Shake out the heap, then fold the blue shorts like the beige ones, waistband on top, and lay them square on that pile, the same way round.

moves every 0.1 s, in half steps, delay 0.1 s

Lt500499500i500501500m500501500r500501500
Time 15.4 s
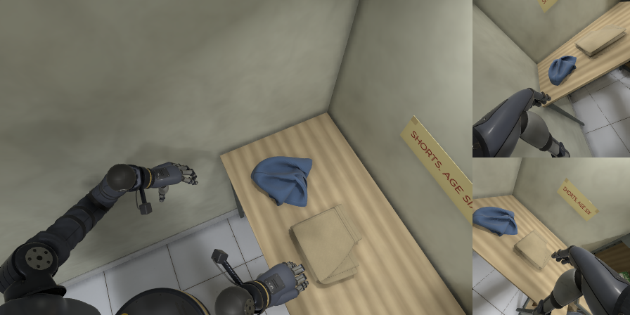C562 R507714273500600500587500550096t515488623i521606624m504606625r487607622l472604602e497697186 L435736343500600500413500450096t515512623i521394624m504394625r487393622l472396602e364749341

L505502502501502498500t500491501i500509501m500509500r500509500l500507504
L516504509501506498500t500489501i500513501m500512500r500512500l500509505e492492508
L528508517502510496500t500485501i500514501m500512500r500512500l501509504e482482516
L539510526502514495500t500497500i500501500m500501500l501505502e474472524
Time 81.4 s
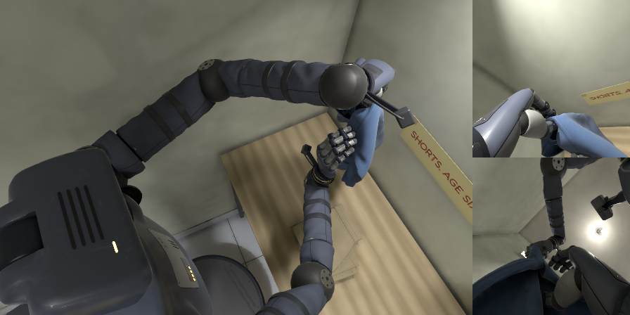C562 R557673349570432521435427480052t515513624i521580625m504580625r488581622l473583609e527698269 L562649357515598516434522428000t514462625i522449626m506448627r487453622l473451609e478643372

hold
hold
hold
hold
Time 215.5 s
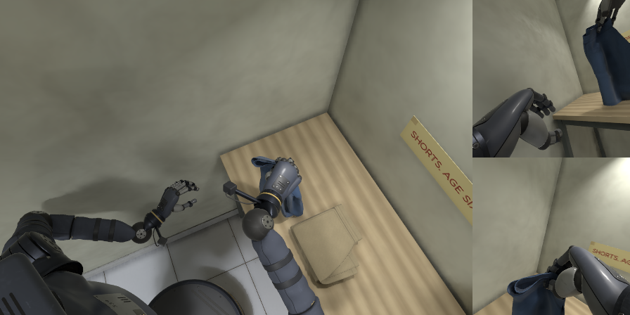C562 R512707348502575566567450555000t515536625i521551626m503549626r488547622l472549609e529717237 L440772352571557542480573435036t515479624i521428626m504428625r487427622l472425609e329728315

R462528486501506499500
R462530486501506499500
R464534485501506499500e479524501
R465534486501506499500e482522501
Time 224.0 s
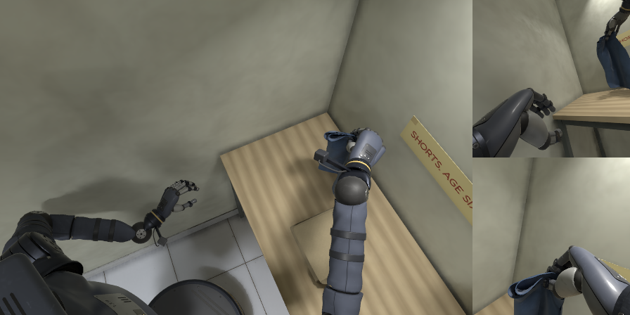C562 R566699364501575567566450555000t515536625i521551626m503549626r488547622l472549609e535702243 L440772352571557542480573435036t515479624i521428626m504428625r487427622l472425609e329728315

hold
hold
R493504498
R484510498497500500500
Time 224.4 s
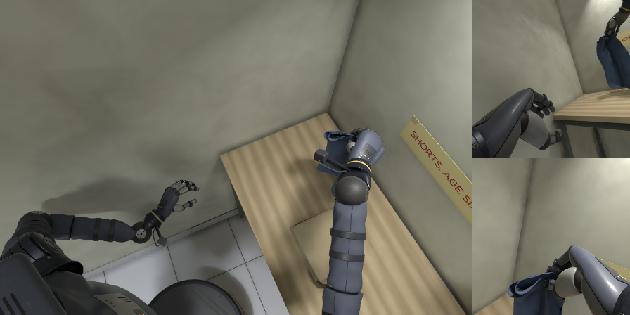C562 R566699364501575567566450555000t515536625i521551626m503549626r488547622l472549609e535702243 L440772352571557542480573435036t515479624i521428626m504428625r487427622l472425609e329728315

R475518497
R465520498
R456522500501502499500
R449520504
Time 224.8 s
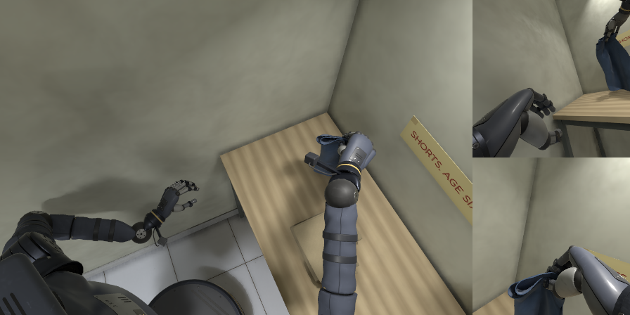C562 R560703363501575566566450556000t515536625i521551626m503549626r488547622l472549609e534705242 L440772352571557542480573435036t515479624i521428626m504428625r487427622l472425609e329728315

R443520507501504499500
R443520507500506497500e480528508
R446524504502508496500e477530505
R448526500503508497500
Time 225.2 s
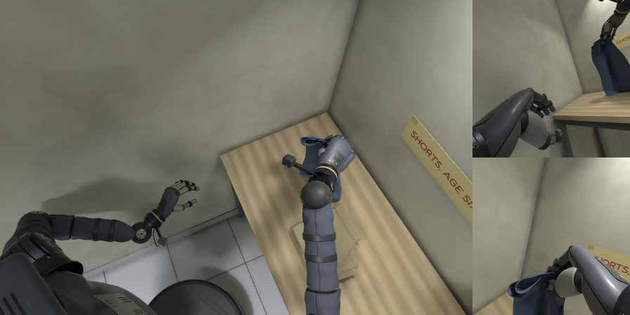C562 R549708364505575566568448553000t515536625i521551626m503549626r488547622l472549609e530712243 L440772352571557542480573435036t515479624i521428626m504428625r487427622l472425609e329729315

R449530493503508497500
R451532492503510497500
R452534490502508496500
R452534490502508496500
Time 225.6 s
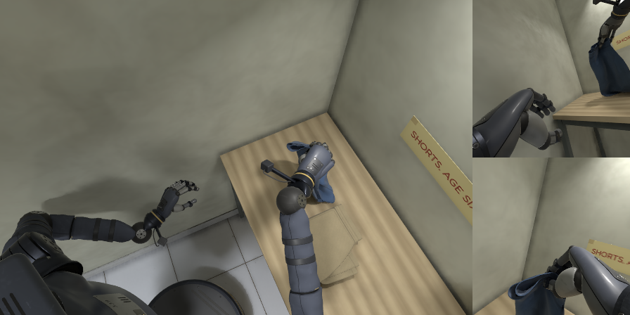C562 R538714363511573568570446547000t515536625i521551626m503549626r488547622l472549609e524720243 L440772352571557542480573435036t515479624i521428626m504428625r487427622l472425609e329728315

R455534488503508494500
R455536485503506494500
R455538485503506494500
R455540485503506494500e472532488
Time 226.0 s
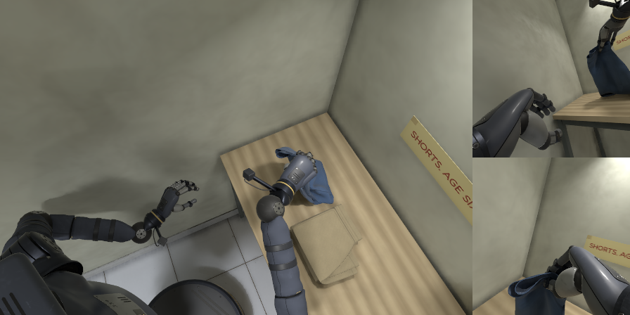C562 R529722361518571568570442542000t515536625i521551626m503549626r488547622l472549609e517728242 L440772352571557542480573435036t515479624i521428626m504428625r487427622l472425609e329728315

R458540485503506494500e473530487
R458540485504506496500e468530487
R458540485503506494500
R459540483503504492500
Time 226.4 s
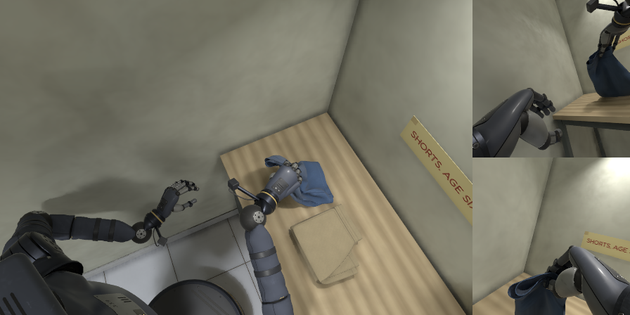C562 R520731357523569569569439537000t515536625i521551626m503549626r488547622l472549609e510735239 L440772353571557542480573435036t515479624i521428626m504428625r487427622l472425609e329728315

R459540483503504492500
R462542484504504493500
R462544484504504493500
R461544485504504493500
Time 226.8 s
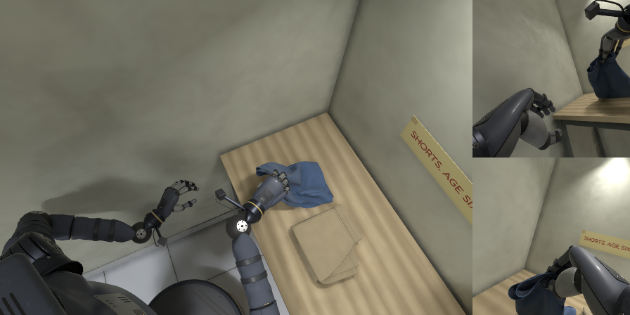C562 R511740353530565570566433533000t515536625i521551626m503549626r488547622l472549609e501742235 L440772352571557542480573435036t515479624i521428626m504428625r487427622l472425609e329728315

R461542485503504492500e473516489
R462542484503504492500e476514490
R464544485506504492500e473514489
R464546485504504490500e472514491
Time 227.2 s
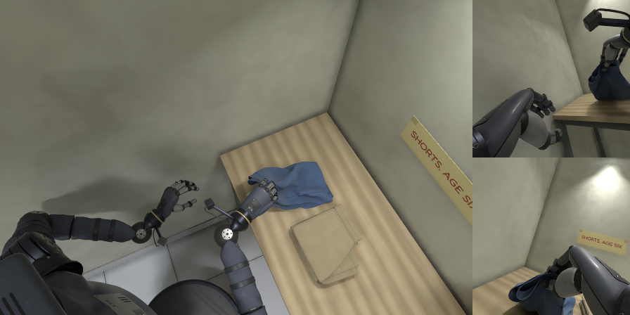C562 R504748351535561571564429530000t515536625i521551626m503549626r488547622l472549609e497745233 L440772352571557542480573435036t515479624i521428626m504428625r487427622l472425609e329728315

R464546485504504490500
R464546485504504490500
R464546485504502490500
R466544485504502490500
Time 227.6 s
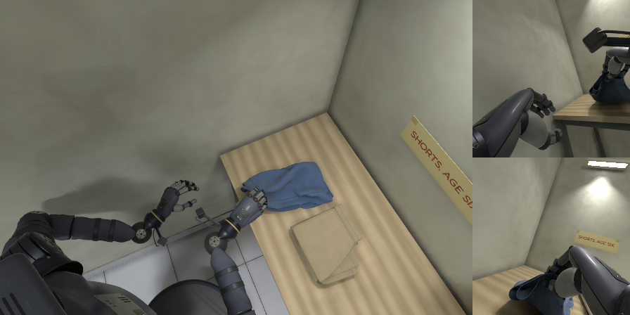C562 R496758347542556572559423526000t515536625i521552626m503549626r488547622l472549609e490748231 L440772352571557542480573435036t515479624i521428626m504428625r487427622l472425609e329728315

R465546486504502490500
R465546486504502490500
R464546485503502489500
R465544484503502489500t505538481
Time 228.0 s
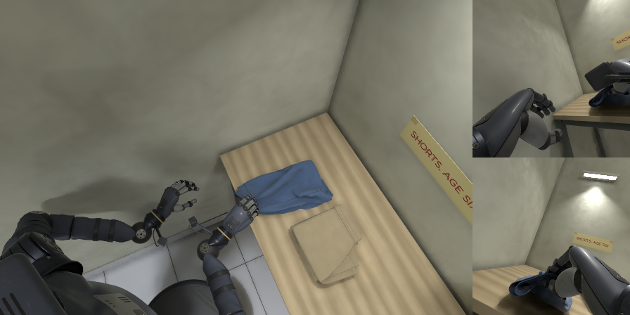C562 R489768345547550573553418522000t515536625i521552626m503550626r488547622l472549609e485749231 L440772352571557542480573435036t515479624i521428626m504428625r487427622l472425609e329728315

R469540485503500492500
R473534489504500493500
R479528492503500494500
R483520494502500496500
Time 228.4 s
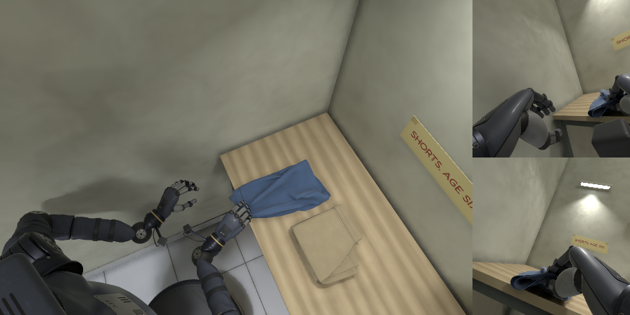C562 R483776342550545574548414519000t515536625i521552626m503550626r488547622l472549609e479750232 L440772352571557542480573435036t515479624i521428626m504428625r487427622l472425609e329728315

R493510496500500497500
hold
hold
hold
Rt505537482i498478490r500501500
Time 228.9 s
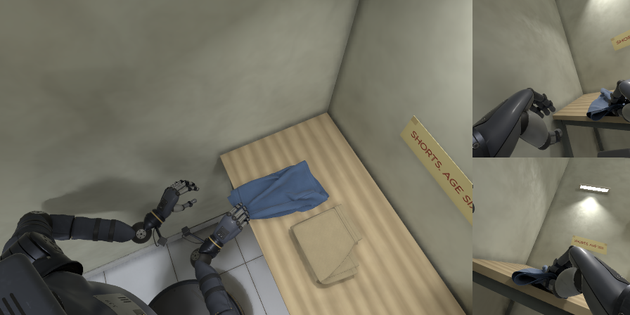C562 R481777341551544574546413519000t515536625i521552626m503550626r488547622l472549609e478750233 L440772352571557542480573435036t515479624i521428626m504428625r487427622l472425609e329728315

Rt503525489i499487495m502497497r499507501l498506501
Rt501501497i500508500m501513499r499518501l498517501
Rt500484500i500519500m500520501r499525500l500525500
Rt500481500i499520500m501522500r500521500l501519499
Rt500480501i500518499m501514500r501510499
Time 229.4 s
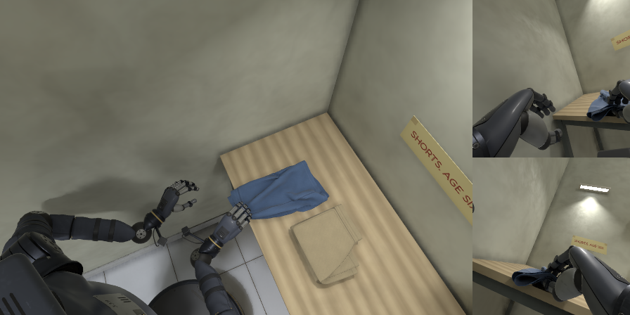C562 R481777341551544574546413519018t515531624i521563626m503564626r487567623l471568610e478750233 L440772352571557542480573435036t515479624i521428626m504428625r487427622l472425609e329728315

Rt500492500i500508499r501505499l501505499
Rt500499500i500502499
hold
hold
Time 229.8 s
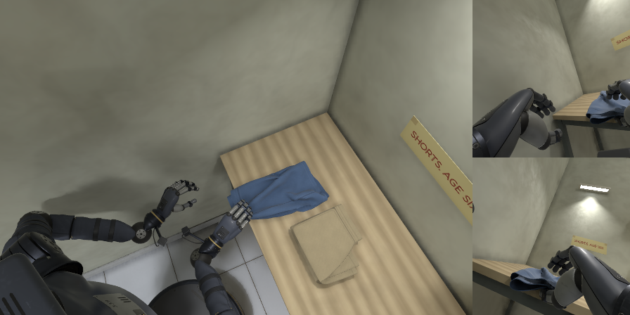C562 R481777341551544574546413519041t515519624i521574625m505574625r488575621l472576609e478750233 L440772352571557542480573435036t515479624i521428626m504428625r487427622l472425609e329728315

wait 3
R496502496500496500500
R492504488500492500500
R489508477500486500500
R484508468501480501500
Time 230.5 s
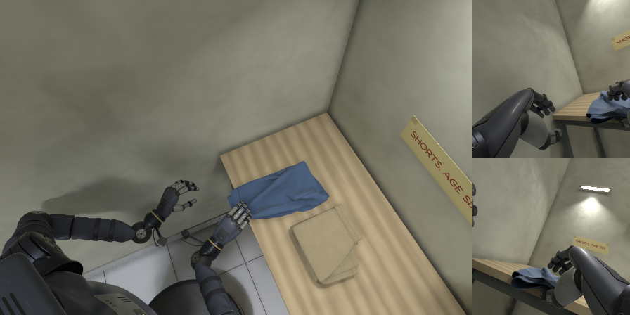C562 R480778340548544576545413521040t515519624i521574625m505574625r488575621l472576609e479750231 L440772353571557542480573435036t515479624i521428626m504428625r487427622l472425609e329728315

R478504454500476503500
R474498444497474506500e551498438
R479490440494476508500
R489482445493478510500
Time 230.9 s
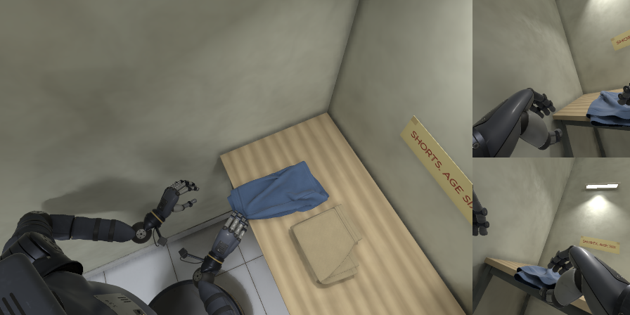C562 R474778330532546583544415530040t515519624i521574625m505574625r488575621l472576609e487751220 L440772352571557542480573435036t515479624i521428626m504428625r487427622l472425609e329728315

R504472458490486515500
R518460469485496519500
R526446478483500522500
R527440482483500522500
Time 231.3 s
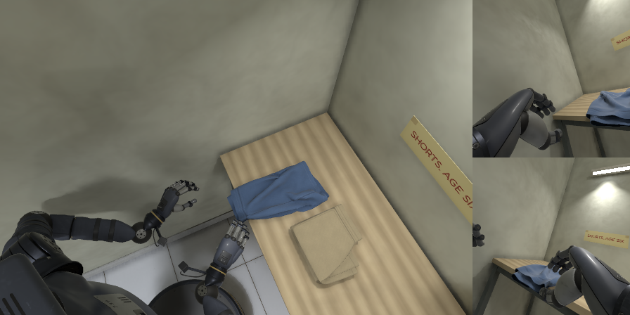C562 R475772321520557580551424541040t515519624i521574625m505574625r488575621l472576609e496748207 L440772352571557542480573435036t515479624i521428626m504428625r487427622l472425609e329728315

R526446489484500521500e536482482
R524456493483498517500
R523470501480492508500
R521480505479488498500
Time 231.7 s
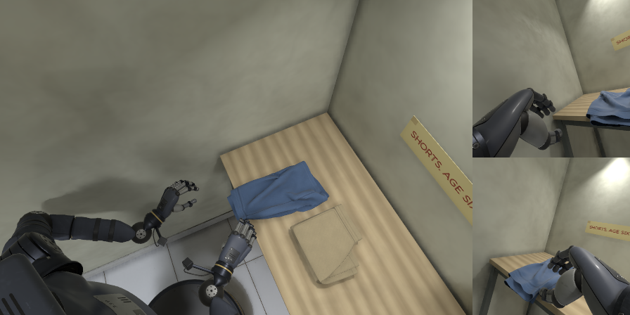C562 R480762319510569572560438551040t515519624i521574625m505574625r488575621l472576609e503745203 L440772352571557542480573435036t515479624i521428626m504428625r487427622l472425609e329728315

R522484506478486494500
R525484509478486494500
R528486512479484492500
R531486515479484492500
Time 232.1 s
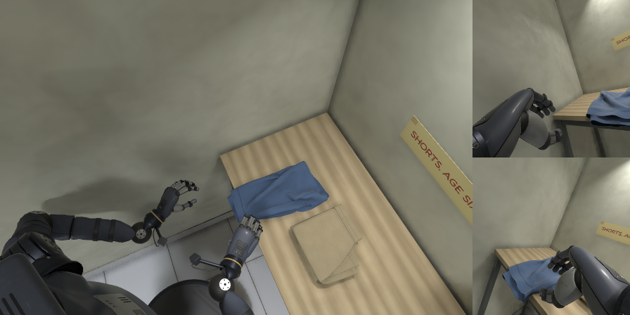C562 R485759320506580560551446567040t515519624i521574625m505574625r488575621l472576609e512739205 L440772352571557542480573435036t515479624i521428626m504428625r487427622l472425609e329728315

R534488515478484494500
R534488518478484494500
R535490519476486492500
R536492521476486492500
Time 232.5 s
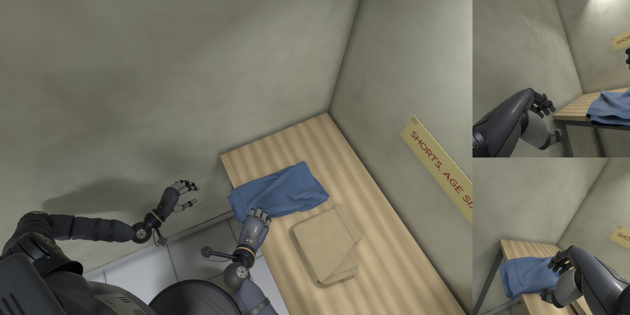C562 R492757323504588547540455580040t515519624i521574625m505574625r488575621l472576609e523731211 L440772352571557542480573435036t515479624i521428626m504428625r487427622l472425609e329728315

R541494522478484494500e543448534
R541494522478484494500e540446533
R542494524478486494500e533450535
R542496526479484492500e527454535
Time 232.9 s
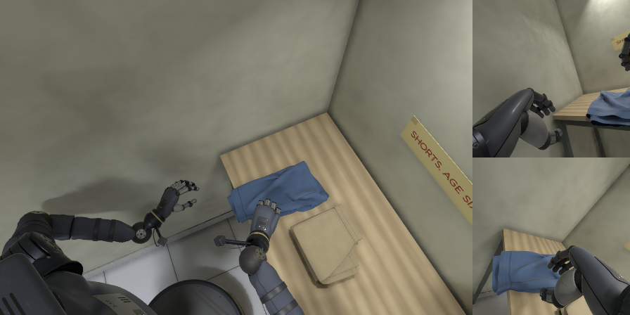C562 R501756327504595532528468591040t515519624i521574625m505574625r488575621l472576609e531721218 L440772352571557542480573435036t515479624i521428626m504428625r487427622l472425609e329728315

R545500529482484495500e523456530
R550502532484482498500
R559506535487482501500
R566510540487482501500
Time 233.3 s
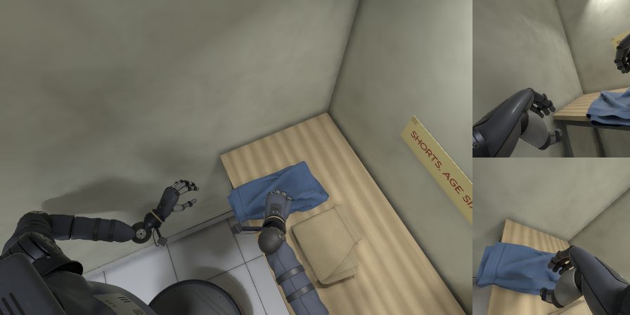C562 R511756333504598520515480597040t515519624i521574625m505574625r488575621l472576609e537711225 L440772352571557542480573435036t515479624i521428626m504428625r487427622l472425609e329728315

R568514543487482501500
R568516545489482503500
R568520543489482503500
R564522538490482501500
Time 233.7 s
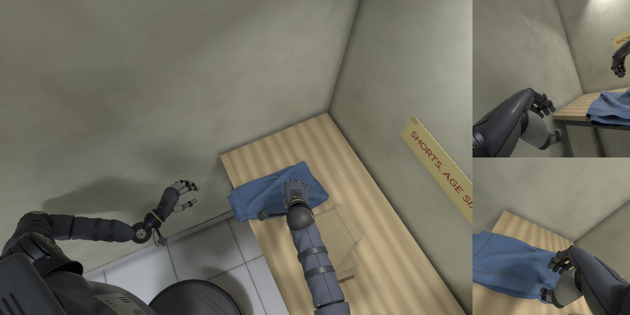C562 R525760342500599510503490599040t515519624i521574625m505574625r488575621l472576609e538703233 L440772352571557542480573435036t515479624i521428626m504428625r487427622l472425609e329728315

R554526531492484500500
R543528525493486498500
R531526518496490498500
R521520510497494500500
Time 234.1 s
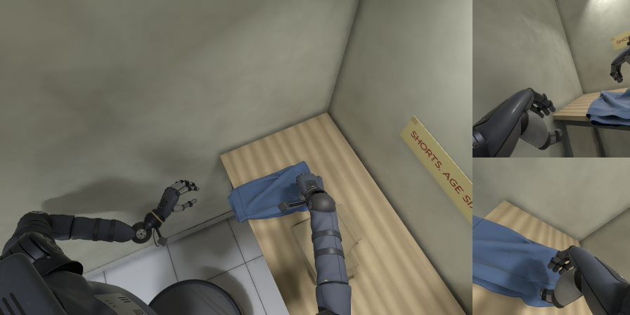C562 R536765348499600504491496600040t515519624i521574625m505574625r488575621l472576609e535702244 L440772352571557542480573435036t515479624i521428626m504428625r487427622l472425609e329728315

R510512504
hold
hold
hold
R499506499500498500500
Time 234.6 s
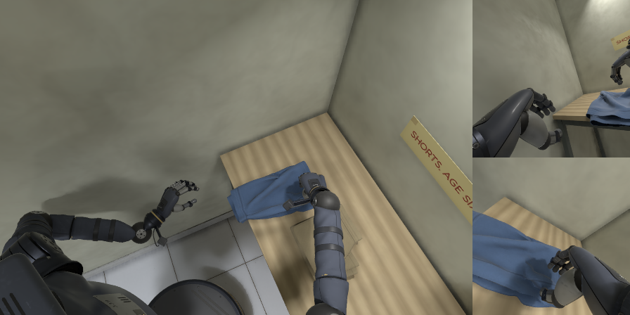C562 R538767349499600503490497599040t515519624i521574625m505574625r488575621l472576609e532703247 L440772352571557542480573435036t515479624i521428626m504428625r487427622l472425609e329728315

R497512497
R494522497501496499500
R494526497501494499500
R494530497
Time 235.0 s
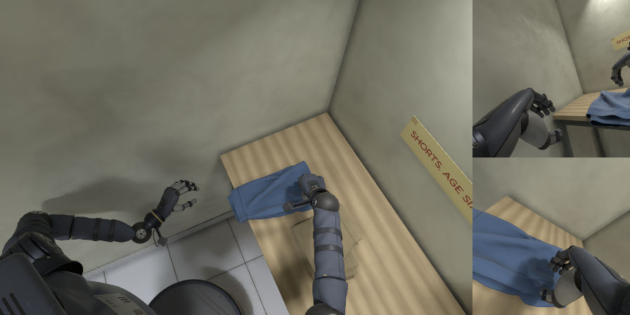C562 R538771349500600504487496599040t515519624i521574625m505574625r488575621l472576609e531705248 L440772352571557542480573435036t515479624i521428626m504428625r487427622l472425609e329728315

R496530498500498500500
R496526498
R497516500e497500506
R499508499e501496501
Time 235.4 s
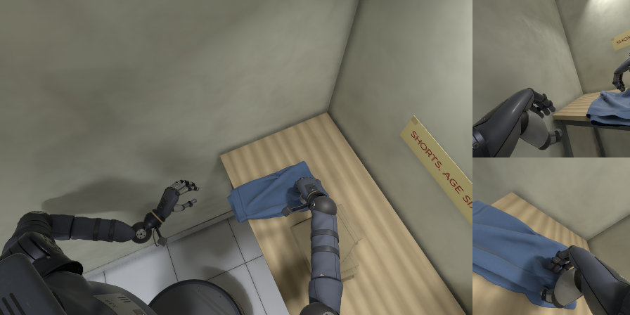C562 R537776349500600504485496599040t515519624i521574625m505574625r488575621l472576609e530708248 L440772352571557542480573435036t515479624i521428626m504428625r487427622l472425609e329728315

hold
R501500499
hold
Rt500505500i500496500m499495500r500496500l500495500
Rt500506500r500495500
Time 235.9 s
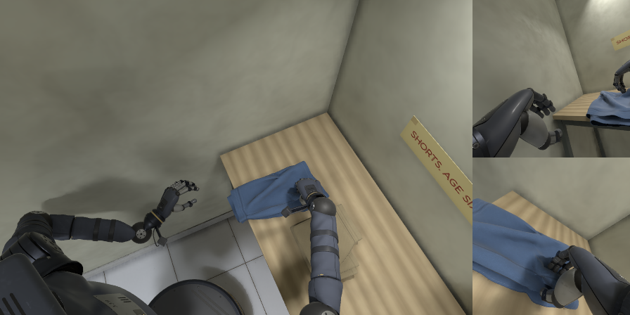C562 R537777348500600504486496599040t515519624i521574625m505574625r488575621l472576609e530707248 L440772352571557542480573435036t515479624i521428626m504428625r487427622l472425609e329728315

Ri500495500m500495500l500494500
Rt500505500i500495500m500494500r500495500l501495500
Rt500504500m500495500r500495500l501495500
Rt500504500i500495500m500494500r500495500l500495500
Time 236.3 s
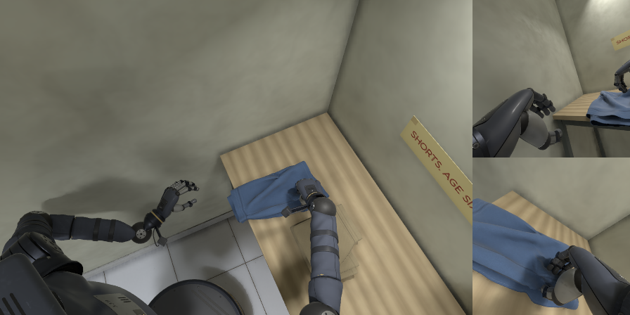C562 R537777348500600504486496599028t515525625i521569625m504568626r488570621l472570609e530707248 L440772352571557542480573435036t515479624i521428626m504428625r487427622l472425609e329728315

Rt499505500i500495500m500494500r500495500l500495500
Rt499505500i500495500m500494500r500495500l500495500
Rt499505500i500495500m500494500r500495500l500495500
Rt500505500i500495500m500494500r500495500l500495500
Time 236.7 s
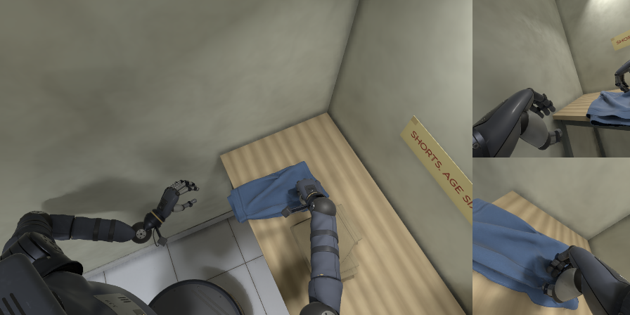C562 R537777348500600504486496599016t515530625i521563625m504561626r488563622l473564609e530707248 L440772352571557542480573435036t515479624i521428626m504428625r487427622l472425609e329728315

Rt500505500i500495500m500494500r500495500l500495500
Rt500505500i500495500m500494500r500495500l500495500
Rt500506500i500495500m500494500r500495500l500495500
Rt500506500i500494500m500494500r500495500l500495500
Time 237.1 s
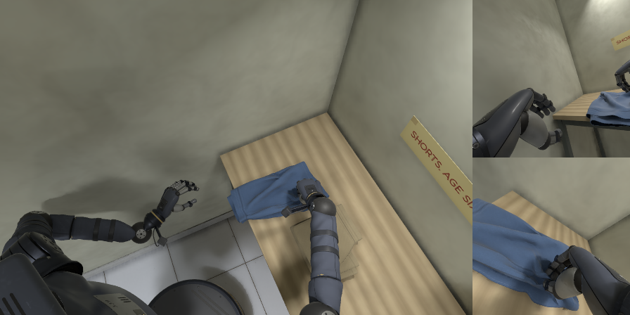C562 R537777348500600504486496599005t515535625i521558626m504554626r488557622l472557609e530707248 L440772352571557542480573435036t515479624i521428626m504428625r487427622l472425609e329728315

Rt500507499i500494499m500494499r500495500l500495500
Rt500508499i500493499r500495500l500495500
Rt500506499i500493498r500495500l500496500
Rt500504499i500493498r500496500
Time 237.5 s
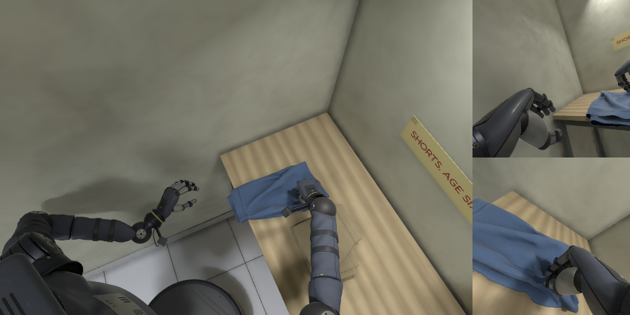C562 R537777348500600504486496599000t515538626i521554626m503550627r487551622l472551609e530707248 L440772352571557542480573435036t515479624i521428626m504428625r487427622l472425609e329728315

Rt501518494i499491497m501493497
Rt503531487i498485494m501490495
Rt505540479i498479490m502488493
Rt505540479i498479490
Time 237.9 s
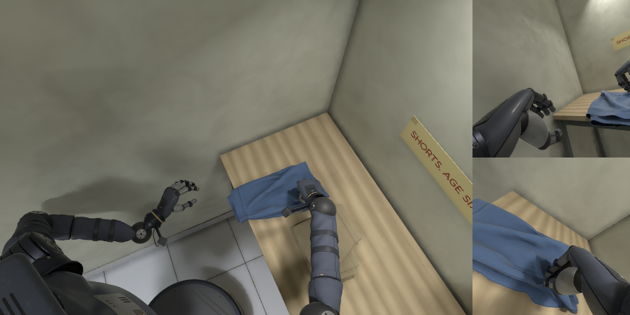C562 R537777348500600504486496599000t515538626i521552626m503549626r487547622l472549609e530707248 L440772352571557542480573435036t515479624i521428626m504428625r487427622l472425609e329728315

hold
hold
hold
hold
R500494500
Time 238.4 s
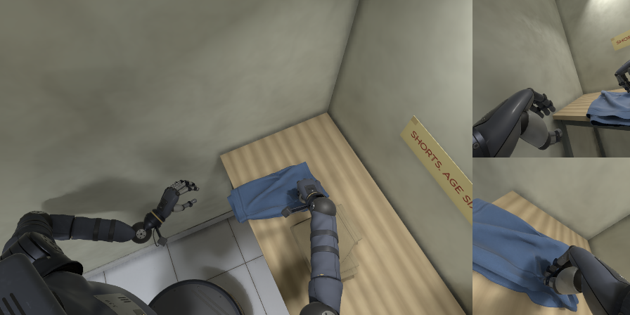C562 R537777348500600504486496599000t516540625i522553626m502547625r487547622l472549609e530707248 L440772352571557542480573435036t515479624i521428626m504428625r487427622l472425609e329728315

R500488497503500500500
R503478494
R503474492506498500500
R504472490507498502500
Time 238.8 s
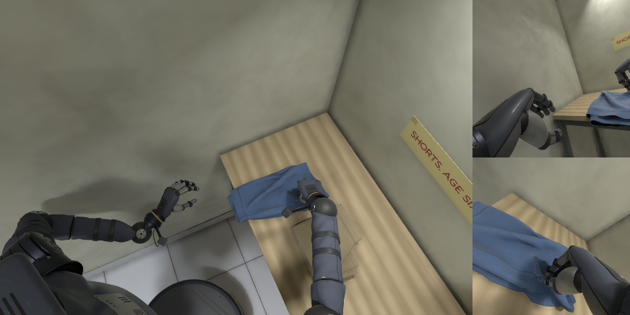C562 R537774348500600505485495599000t516540625i522553626m502546625r487547622l472549609e531706247 L440772352571557542480573435036t515479624i521428626m504428625r487427622l472425609e329728315

R502476487507498502500
R503480486507498502500
R505484485508498503500
R508488482511496503500
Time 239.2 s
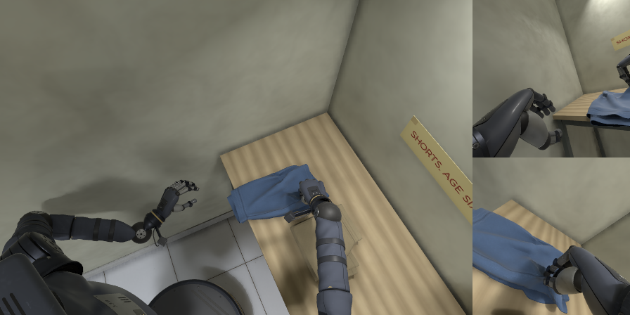C562 R538769345499599511484489598000t516540625i522553626m502546625r487547622l472549609e534705241 L440772352571557542480573435036t515479624i521428626m504428625r487427622l472425609e329728315

R509492480511496503500
R508496479510496502500
R508496479510498502500
R508502479511498503500
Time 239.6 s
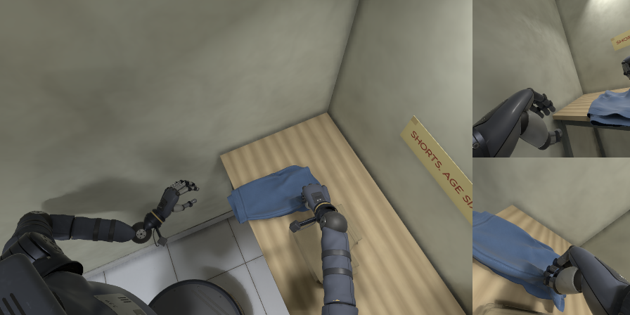C562 R539767342497598519482481596000t516540625i522553626m502546625r487547622l472549609e536707234 L440772352571557542480573435036t515479624i521428626m504428625r487427622l472425609e329728315

R506504483511498503500
R506510483511498503500
R506514486511498503500
R505518487510498502500
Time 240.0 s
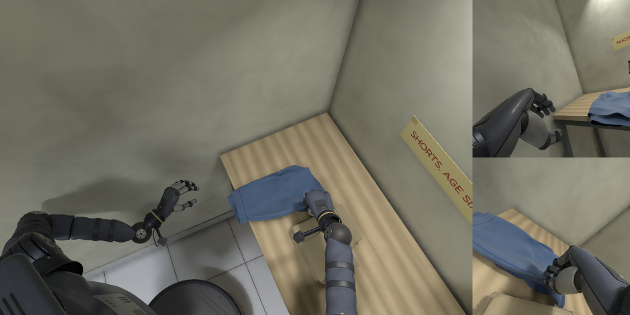C562 R541768338494596527481473594000t516540625i522553626m502546625r487547622l472549609e536710228 L440772352571557542480573435036t515479624i521428626m504428625r487427622l472425609e329728315

R506520489510498502500
R504516490507500502500
R502512493504500502500
hold
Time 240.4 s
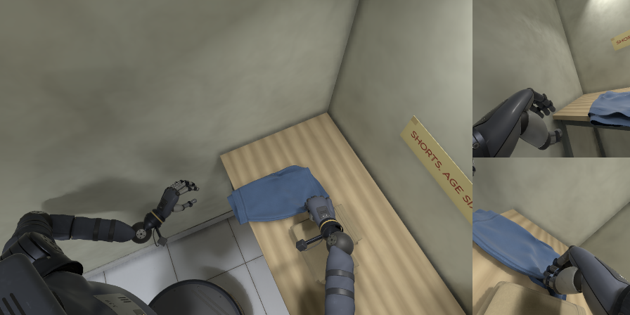C562 R542772336493594533480467592000t516540625i522553626m502546625r487547622l472549609e534715225 L440772352571557542480573435036t515479624i521428626m504428625r487427622l472425609e329728315

R500504500
hold
hold
hold
R499502501492500497500
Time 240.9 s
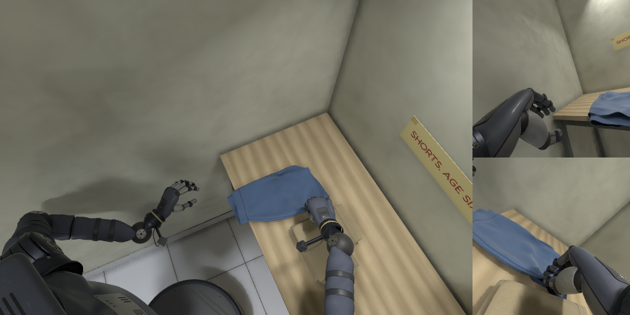C562 R542773336493594533480466592000t516540625i522553626m502546625r487547622l472549609e534716224 L440772352571557542480573435036t515479624i521428626m504428625r487427622l472425609e329728315

R497506503482500495500
R497508503479500495500
R500508503479500495500
R501504501486500497500
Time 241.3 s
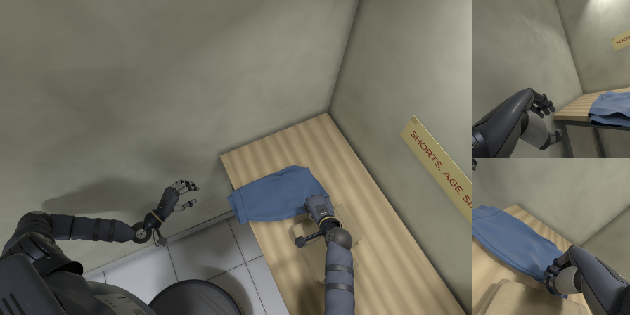C562 R541774336495597523480476595000t516540625i522553626m502546625r487547622l472549609e535712228 L440772352571557542480573435036t515479624i521428626m504428625r487427622l472425609e329728315

hold
R499500499
hold
Rt503537481i497479490m503491495
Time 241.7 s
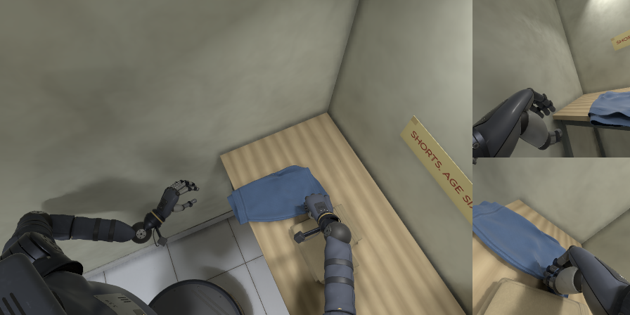C562 R541775336497598517479483596000t516540625i522553626m502546625r487547622l472549609e536710230 L440772352571557542480573435036t515479624i521428626m504428625r487427622l472425609e329728315

Rt502522490i498491496m501500499r500504500l497508502
Rt499492499i499514500m500522503r498528503l496521503
Rt499472500i500530500m501536501r498538502l500534501
Rt499466500i499527499m501532500r500529500l503530498
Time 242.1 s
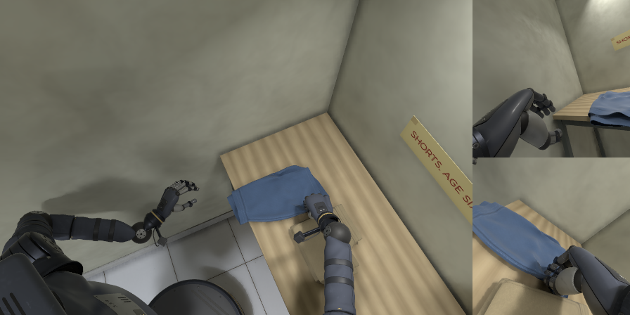C562 R541774336497598517479482596002t516541624i521558626m502557627r486562624l469562612e536710230 L440772352571557542480573435036t515479624i521428626m504428625r487427622l472425609e329728315

Rt500471500i500520499m502516498r502512497
Rt500479499i500509499m501509499r502506498l502508498
Rt499484498i500504499r501504499
Rt499486499m500504500
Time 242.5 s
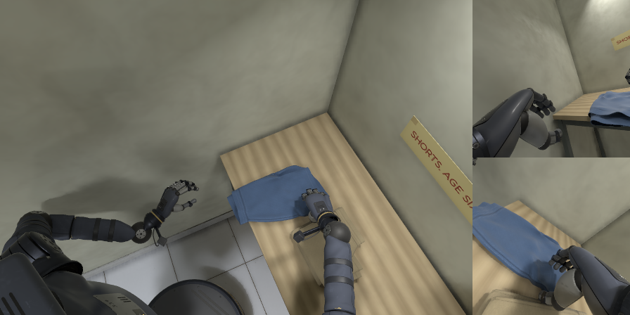C562 R541774337497598517479482596057t516512624i521585626m504583626r488584622l472588609e536710231 L439772353571557542480573435036t515479624i521428626m504428625r487427622l472425609e329728315

Rt499489499
Rt499491499
Rt499493499
R502504496e504494499
